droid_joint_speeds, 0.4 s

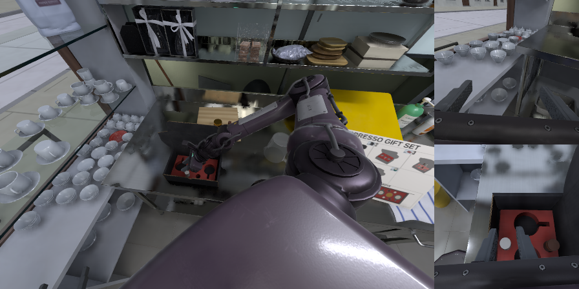R joints 78 66 -119 113 -12 -12 -106, 472 -166 960, 45 47 -75, 72 -69 0, 30. L joints -40 57 -13 94 21 25 -135, 407 373 909, 90 -33 -29, -35 -94 -4, 110. Torso joints 873. Base. Head -42 52. Camera 110 -50 1577, 46 -41 -79, -67 -74 0

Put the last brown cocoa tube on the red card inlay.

[0.47, 0.28, 0.22, 0.43, -0.55, -0.32, 0.71, 0.73, 0.00, 0.00, 0.00, 0.00, 0.00, 0.00, 0.00, 0.00, -0.001, 0.000, 0.000, 0.000, 0.00, 0.00]
